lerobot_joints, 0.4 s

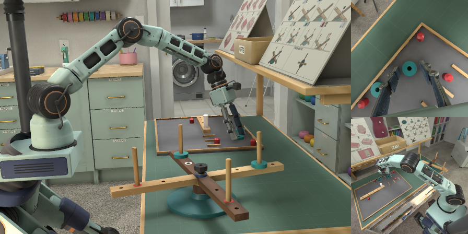R joints -35 52 -19 68 -7 51 -115, 679 202 778, 30 -23 -93, -60 -80 0, 58. Torso joints 200. Base. Camera 336 -1324 1204, 7 97 -22, 100 -8 -4
{"j1.pos": -35.4, "j2.pos": 52.1, "j3.pos": -18.5, "j4.pos": 68.1, "j5.pos": -6.6, "j6.pos": 50.8, "j7.pos": -114.5, "grip.pos": 42, "t1.pos": 200.1, "forward.pos": 0.0, "left.pos": 0.0, "turn_left.pos": 0.0}

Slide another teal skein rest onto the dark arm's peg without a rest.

{"j1.pos": -35.4, "j2.pos": 52.1, "j3.pos": -18.5, "j4.pos": 67.9, "j5.pos": -6.6, "j6.pos": 51.0, "j7.pos": -114.5, "grip.pos": 21, "t1.pos": 200.1, "forward.pos": 0.0, "left.pos": -0.1, "turn_left.pos": 0.0}
